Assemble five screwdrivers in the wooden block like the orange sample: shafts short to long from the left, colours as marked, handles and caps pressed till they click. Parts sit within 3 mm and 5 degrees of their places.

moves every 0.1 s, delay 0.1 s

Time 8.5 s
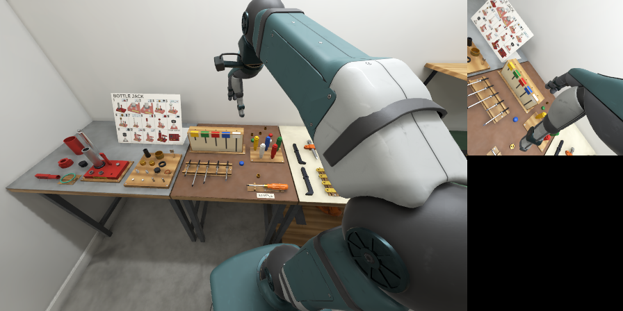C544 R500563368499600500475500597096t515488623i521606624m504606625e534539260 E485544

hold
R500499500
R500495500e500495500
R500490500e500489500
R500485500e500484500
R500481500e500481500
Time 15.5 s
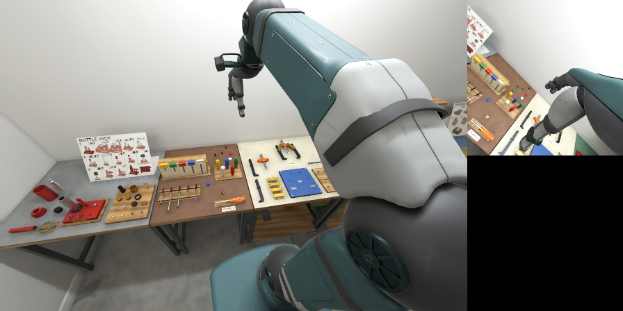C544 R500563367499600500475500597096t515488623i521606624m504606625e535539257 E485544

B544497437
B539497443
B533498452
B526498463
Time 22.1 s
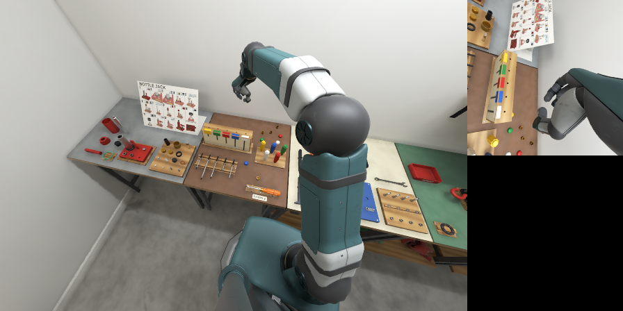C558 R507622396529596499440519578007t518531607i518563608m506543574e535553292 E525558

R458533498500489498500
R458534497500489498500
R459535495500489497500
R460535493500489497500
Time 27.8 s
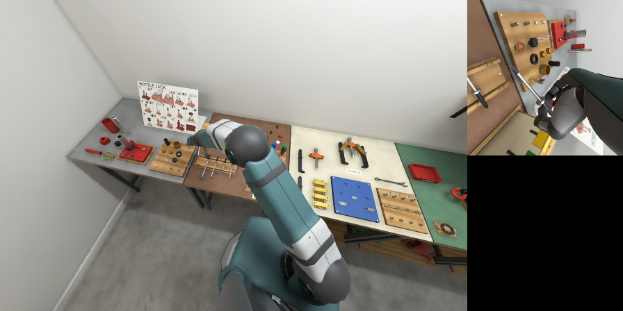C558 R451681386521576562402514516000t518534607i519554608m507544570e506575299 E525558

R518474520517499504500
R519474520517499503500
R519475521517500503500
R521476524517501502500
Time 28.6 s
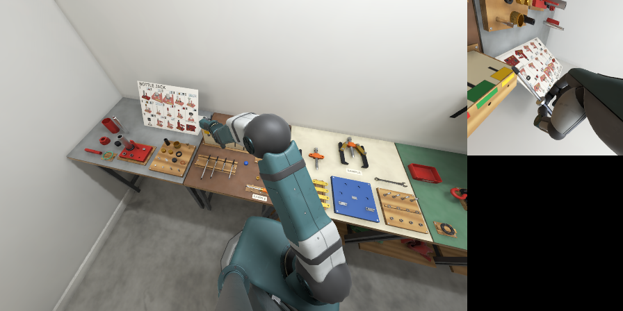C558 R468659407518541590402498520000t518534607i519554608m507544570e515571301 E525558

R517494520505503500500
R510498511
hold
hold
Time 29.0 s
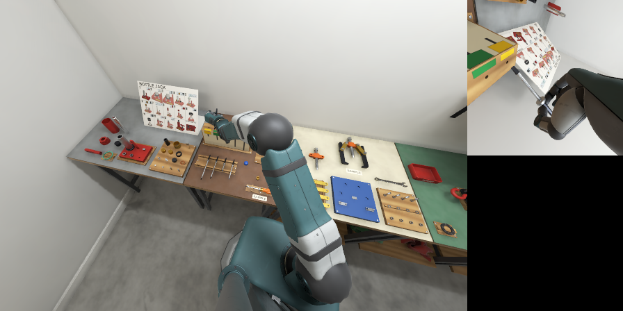C558 R474657414521535591403496524000t518534607i519554608m507544570e518573305 E525558

hold
R501498502505499499500
R501496504509499498500
R501496504511499497500
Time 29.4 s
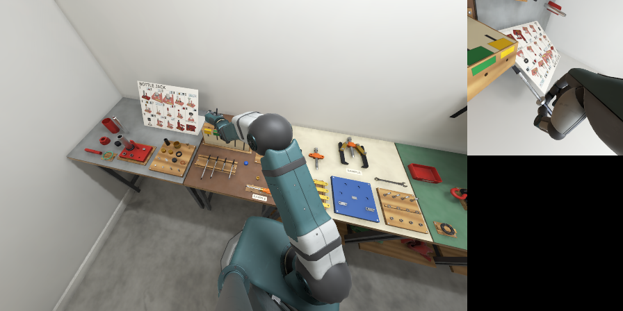C558 R474656415521530593403497523000t518534607i519554608m507544570e518574305 E525558

R500495502512499497500
R500496501512499497500
R500497500512499496500
R500498500513499496500
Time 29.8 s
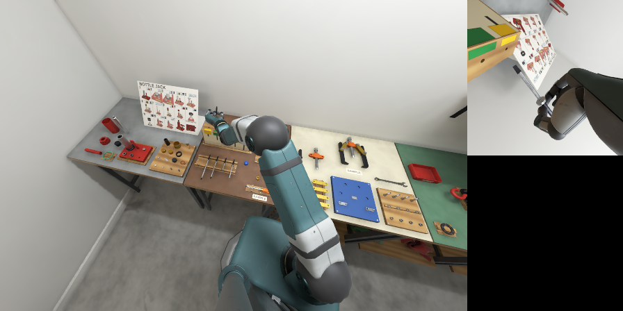C558 R474653416520509598402498520000t518534607i519554608m507544570e517578307 E525558

R500499499513500497500
R500499499512500497500
R500500498512500497500
R500501498512501497500
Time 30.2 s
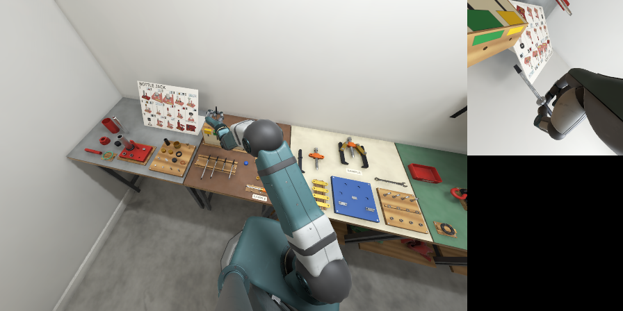C558 R474652415520490598402499520000t518534607i519554608m507544570e515584310 E525558

R500503498512501497500
R500506498512501497500
R500507497513501497500
R500508497511501497500
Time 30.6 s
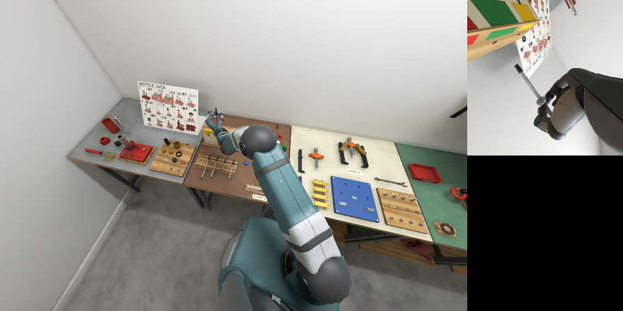C558 R474653415520474594402500521000t518534607i519554608m507544570e514590312 E525558

R500508497508501498500
R500505498
R500502499502500500500
hold
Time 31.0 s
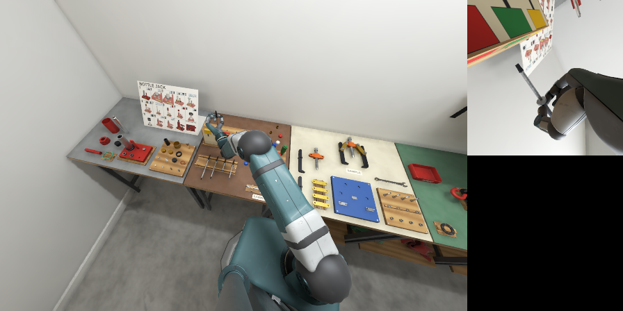C558 R474656413521464591402500522000t518534607i519554608m507544570e512597314 E525558

R500500500500500500500
hold
R500500499498500500500
R501503499496499500500
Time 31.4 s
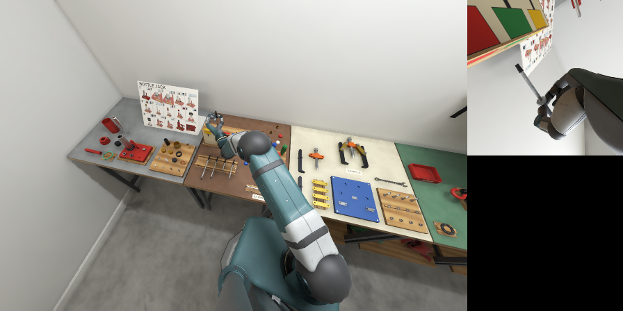C558 R473656413521464591402500522000t518534607i519554608m507544570e512598314 E525558

R501510500
R501517500499500500500
R500515500
R500508500
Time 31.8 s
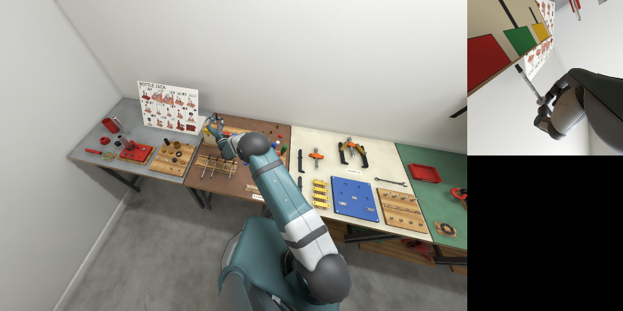C558 R474661413520467592402501522000t518534607i519554608m507544570e512599314 E525558

hold
R500501500
hold
hold
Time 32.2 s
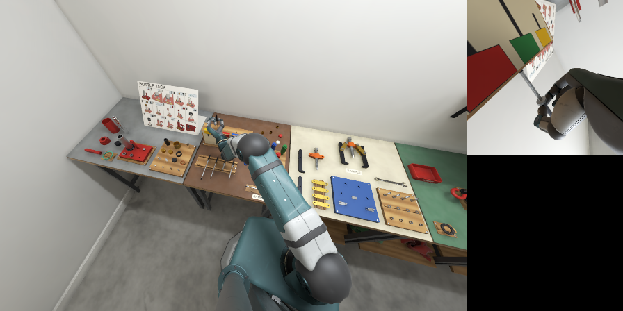C558 R474663413520467592402501522000t518534607i519554608m507544570e512601314 E525558

R501506500
R501514500499500500500
R500521500498500500500
R500524500496499501500
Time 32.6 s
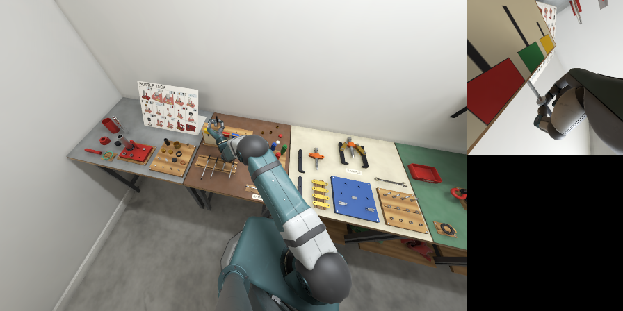C558 R474667414520468593402501522000t518534607i519554608m507544570e512604315 E525558

R500518500492499502500
R501509500488499503500
R501504499486499503500
R500503499485499503500
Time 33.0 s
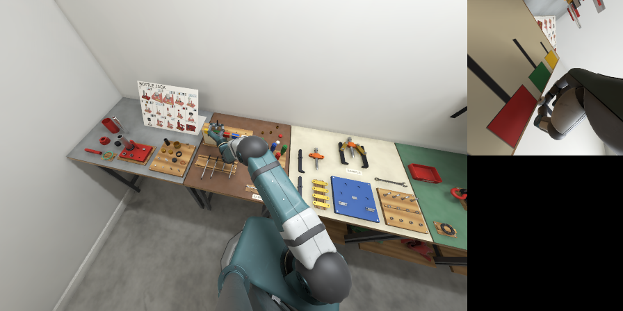C558 R474674414520482596402500520000t518534607i519554608m507544570e512605315 E525558

R500503500486499503500
R500503501486500502500
R500504501486500502500
R500504500486501503500
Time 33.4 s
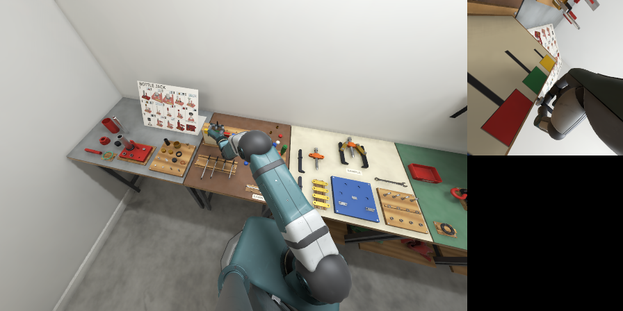C558 R474677414519503598402501519000t518534607i519554608m507544570e513597314 E525558

R500504500487501503500
R500504500488501503500
R500505500490501502500
R500506500493501501500i500499499
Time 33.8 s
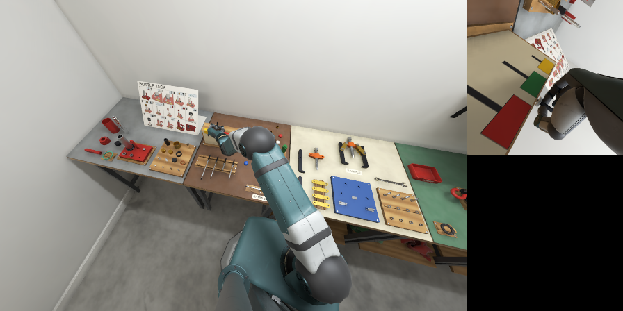C558 R474680414521524595402501521000t518534607i519554608m507544570e514592313 E525558

R500504500t500501500i500499500
Rt500499500i500501500
Rt500496501i500503500
Rt500494500i499505499
